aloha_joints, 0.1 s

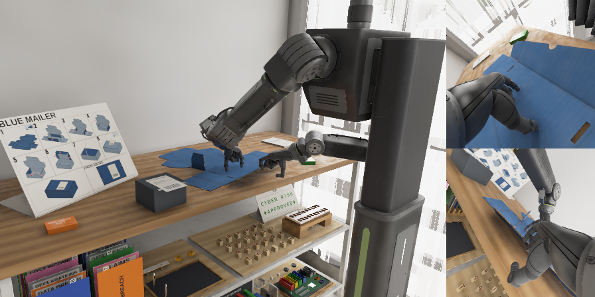R joints -20 13 -41 120 -21 -41 21, 330 17 34, 30 16 -94, 83 44 34, 30, tips 13 10 91, 13 69 92, 5 37 62, -8 34 55, -18 33 50. L joints 41 13 -49 59 74 -71 -62, 507 32 13, -13 1 -99, -4 100 1, 46, tips 14 0 104, 12 -82 104, 5 -37 63, -8 -34 55, -17 -33 50. Torso joints 798. Base. Camera -535 965 487, 74 -62 -27, -64 -77 2
[0.723, 0.234, -0.857, 1.036, 1.286, -1.236, -1.083, 0.57, 0.014, 0.000, 0.104, 0.012, -0.082, 0.104, 0.005, -0.037, 0.063, -0.008, -0.034, 0.055, -0.017, -0.033, 0.050, -0.348, 0.231, -0.708, 2.087, -0.365, -0.724, 0.371, 0.37, 0.013, 0.010, 0.091, 0.013, 0.069, 0.092, 0.005, 0.037, 0.062, -0.008, 0.034, 0.055, -0.018, 0.033, 0.050, 0.798, 0.000, 0.000, 0.000]

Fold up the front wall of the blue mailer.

[0.729, 0.270, -0.884, 1.114, 1.273, -1.219, -0.977, 0.47, 0.012, -0.008, 0.104, 0.013, -0.078, 0.105, 0.005, -0.037, 0.062, -0.008, -0.034, 0.056, -0.018, -0.033, 0.050, -0.290, 0.339, -0.713, 2.129, -0.216, -0.781, 0.328, 0.42, 0.013, 0.007, 0.093, 0.013, 0.072, 0.094, 0.005, 0.037, 0.062, -0.008, 0.034, 0.056, -0.018, 0.033, 0.050, 0.797, 0.000, 0.000, 0.000]
